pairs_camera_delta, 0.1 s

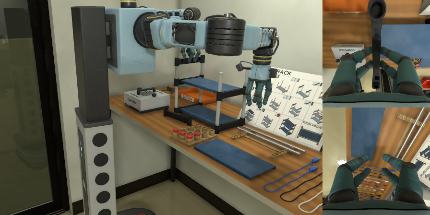R 339 -21 1034, -1 95 31, 65 -23 72, 27, tips 19 -22 131, 19 21 131, -19 21 131, -19 -21 131. L 150 -249 1511, -1 94 33, 56 28 -78, 10, tips 19 13 130, 19 -13 130, -19 -12 130, -19 13 130. Base. Camera 1297, 1 -95 -31

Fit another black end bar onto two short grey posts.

R: position x=-4 y=-4 z=+4 grip=+1 index index_x=+0 index_y=+1 index_z=+0 middle middle_x=+0 middle_y=+0 middle_z=+0 ring ring_x=+0 ring_y=+0 ring_z=+0 | L: position x=+0 y=+0 z=+0 rotation rx=+0.2 ry=+0.1 rz=-0.3 grip=-10 thumb thumb_x=+0 thumb_y=-14 thumb_z=-7 index index_x=+0 index_y=+25 index_z=-14 middle middle_x=+0 middle_y=+25 middle_z=-14 ring ring_x=+0 ring_y=-24 ring_z=-14 | base forward=+0 left=+0 turn_left=+0.0
